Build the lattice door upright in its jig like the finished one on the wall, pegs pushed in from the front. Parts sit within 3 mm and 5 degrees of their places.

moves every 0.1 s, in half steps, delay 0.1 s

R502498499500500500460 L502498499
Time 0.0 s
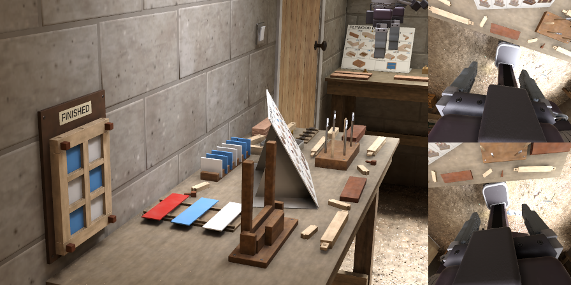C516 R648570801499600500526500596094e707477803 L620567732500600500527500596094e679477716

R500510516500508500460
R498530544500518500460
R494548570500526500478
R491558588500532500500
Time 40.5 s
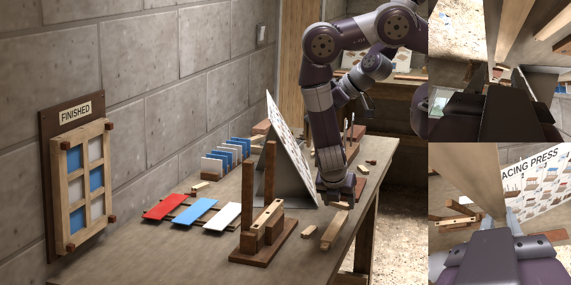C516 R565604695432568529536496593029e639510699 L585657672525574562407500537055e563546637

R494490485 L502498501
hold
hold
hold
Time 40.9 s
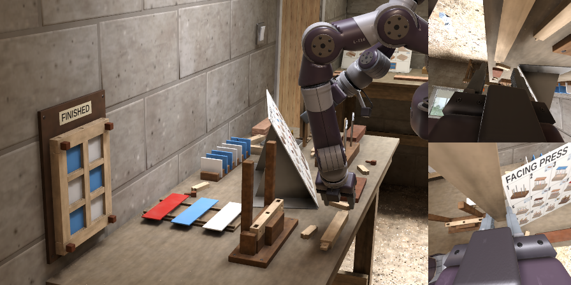C516 R563603691432568527537500593029e639510698 L585657672525574562407500537055e563546637

hold
R503500503
hold
R503498503
hold
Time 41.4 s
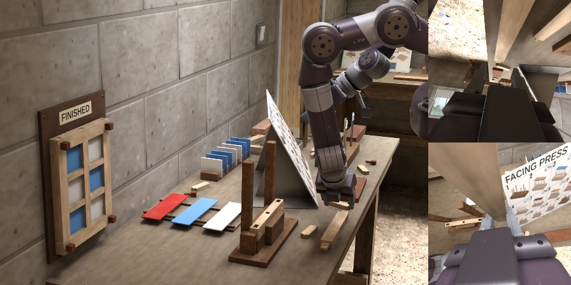C516 R563603692432568527537500593029e639510698 L585657672525574562407500537055e563546637

hold
L502522501
L503542503
L502544501
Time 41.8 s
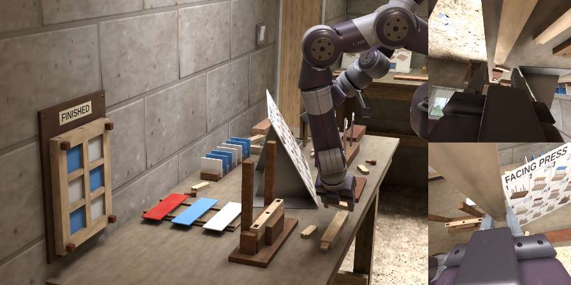C516 R563603692432568527537500593029e639510698 L586661672525574562407500537055e563548637

L502534499
L502530499
L502530501
L502524501
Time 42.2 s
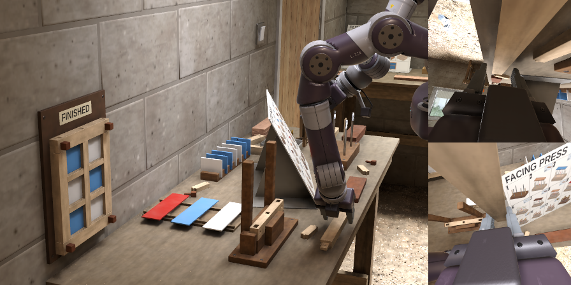C516 R563603692432568527537500593029e639510698 L585669672525574562407500537055e562557637

L502516499
L502508499
hold
L502502501
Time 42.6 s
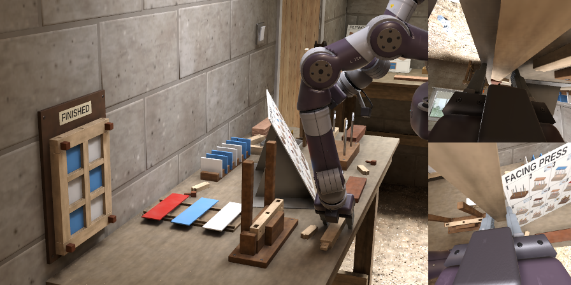C516 R563603692432568527537500593029e639510698 L585672672525574563407500537055e563561637

hold
hold
L502502501498500501460
L502502501498500501460
L501502502500500500463
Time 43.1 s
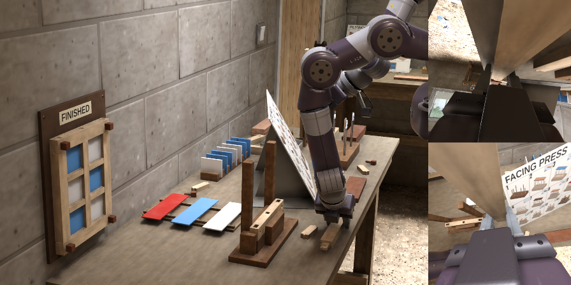C516 R563603692432568527537500593029e639510698 L586672672524574562407499537033e563561637

hold
hold
hold
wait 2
L501480502498506501500
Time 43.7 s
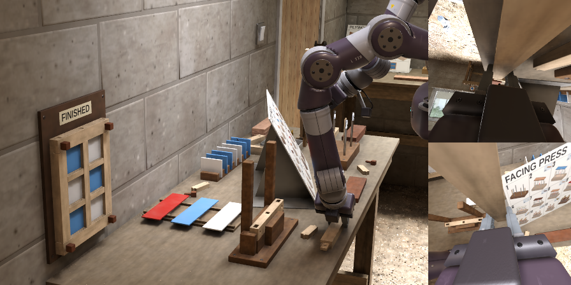C516 R563603692432568527537500593029e639510698 L586671672524574562407499537029e563560637

L499452498493512504500
L492430486485528512500
L486424471479544520500
L479432462475556521500
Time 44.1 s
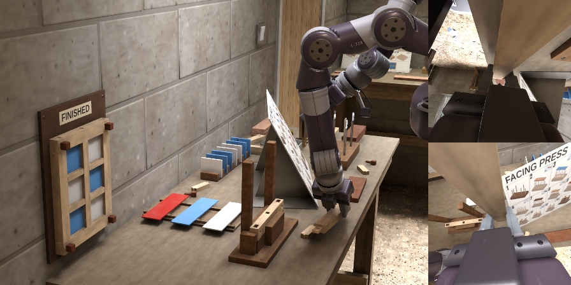C516 R562603692432568527537500593029e639510698 L584661670528580553414497550029e563549640

L477446461474554520500
Re507508504 L483468476483534513500e505456517
L493488491493514504500
hold
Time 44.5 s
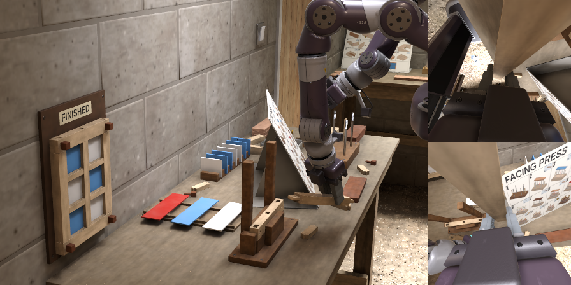C516 R563603692432568527537500593029e639510698 L580652664530590532433496574029e565531645

L500494494496508501500
L490480478488530508500
R502498499498500499500 L477466463479552514500
Re526526520 L471462454473562516500e505470519
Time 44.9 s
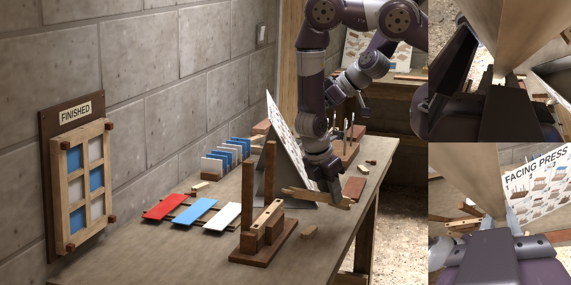C516 R563603692432568527537500593029e640511698 L578649660531592522445499583029e565528646

R502500501498500499500 L466466453474560518500
L466472460481550530500
R503496497498498499500 L466476466492538539500
R498488486499492496500 L476484480502522537500
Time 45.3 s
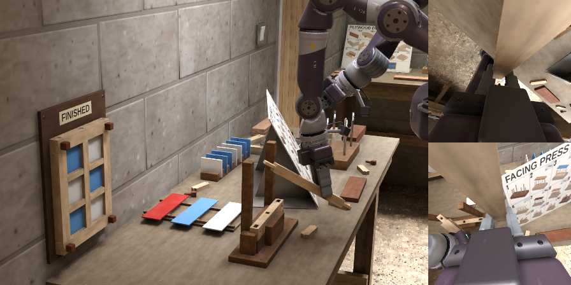C516 R562603692432569526537501593029e643514701 L570643651517598497481506598029e569518650

R492478477500488494500 L483488490507512533500
R489476474500486494500 L486490494509508531500
R489476476500486494500 L485490490506506529500
R487470462499476488500 L482490488509508539500
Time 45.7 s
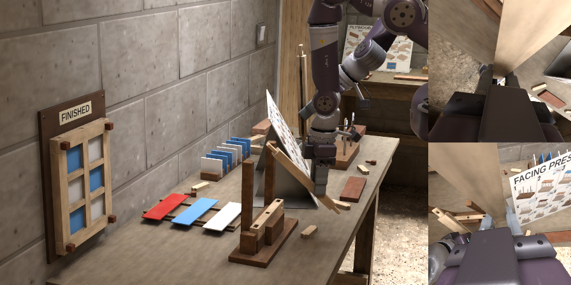C516 R560599687434572520528500596029e642511701 L566641648493600502490497599029e571514648

R483458438497458482500 L475484484509512556500
R483456422497446480500 L469478479506512567500
R486460419497442482500 L466476474503512570500
R493472429496450487500 L469476471501512556500
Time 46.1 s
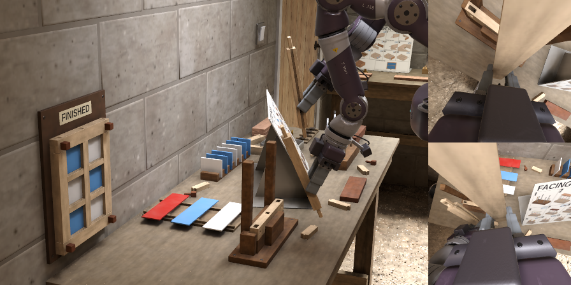C516 R557591674441580499497499600029e638501699 L560637645455589509501490599029e570518644

R499486452494464493500 L473478470500510531500
R504494468495474497500 L477482471499510513500
R505494474496478499500 L480482472498510507500e543474436
R508494475497478497500 L479482470498510507500
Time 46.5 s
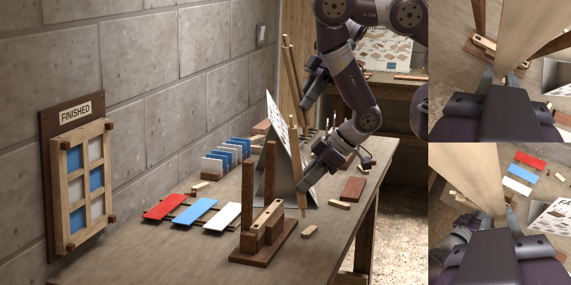C516 R556589663447583482471502596029e632494697 L553633638438578514511491599029e567524633

R508496475498478499500e486488495 L481482470497510505500e557474449
R501498475497480505500 L475484470499512504500
R498498478497484513500 L473484470498512507500
R499500482497486519500 L473484470498510509500
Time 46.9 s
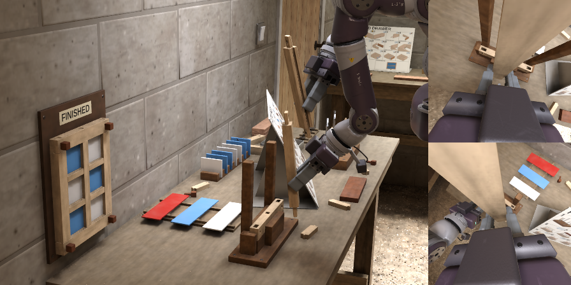C516 R556588658449582474458503591029e628492696 L548630632436575518519493598029e577519621

R502502485495486520500 L474484472498510509500
R504502484495486520500 L476484471498510509500
R503502482498486521500 L474486472498510509500
R502508483499486527500 L469492477498512509500
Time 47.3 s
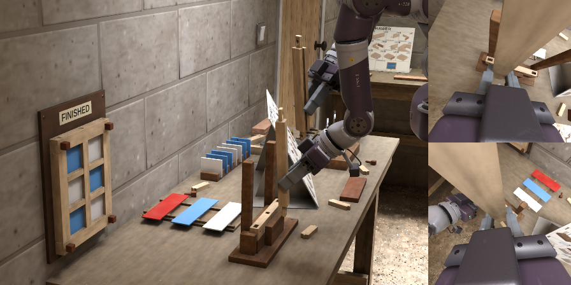C516 R555589654441573466449498586029e628493695 L542627625433571522527495596029e579517613

R502510485497488528500 L462496483496512509500
R504506493498492517500 L459500488496512507500
L469500494498508507500
L489498497
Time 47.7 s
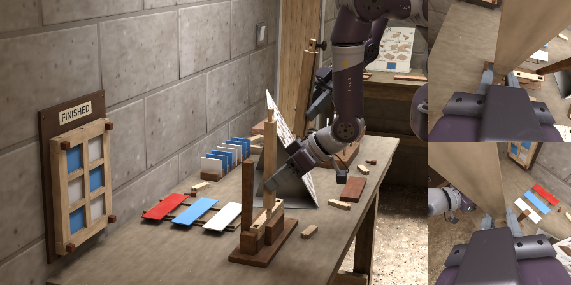C516 R555591651433564462443490582029e626496692 L533627622431568527536499593029e578519608

hold
L504496501500502500500
hold
hold
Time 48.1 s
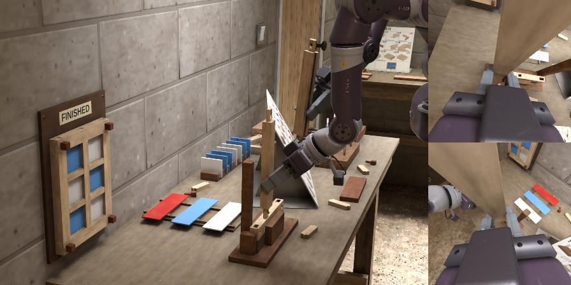C516 R556591651433564462443490582029e626496692 L532627621431567528538500593029e577520607

hold
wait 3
R504496501 L504496505
R504496501
hold
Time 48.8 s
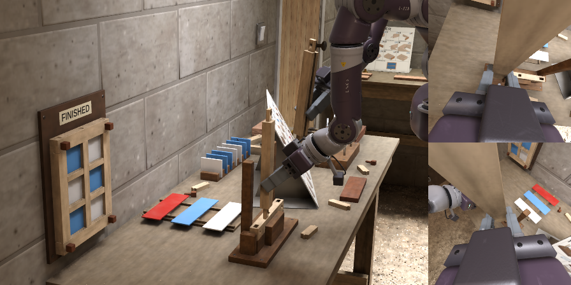C516 R556591651433564462443490582029e626496692 L532627622431567528537500593029e577520608

hold
R509530489502486501500 L499500502
R517562479507470504500 L493504506500498500500
R519582472510456506500 L484510509
